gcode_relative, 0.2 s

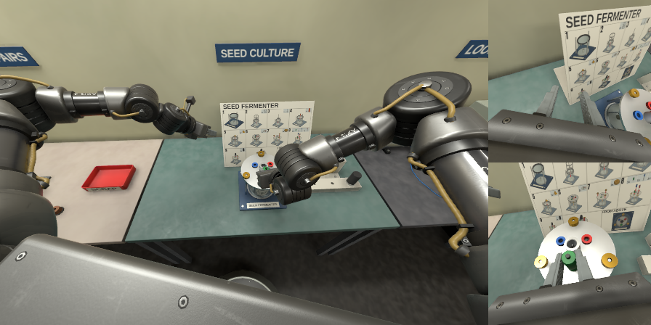R 508 10 196, 70 33 -63, 42 -91 -1, 22. L 631 270 246, 66 -25 -71, -35 -94 0, 43. Base. Camera 125 15 686, 63 13 -76, 20 -98 0

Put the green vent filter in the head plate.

T1 G91 G1 X-0.6 Y-0.3 Z-6.1 A0.0 B0.0 C0.0 S0.5
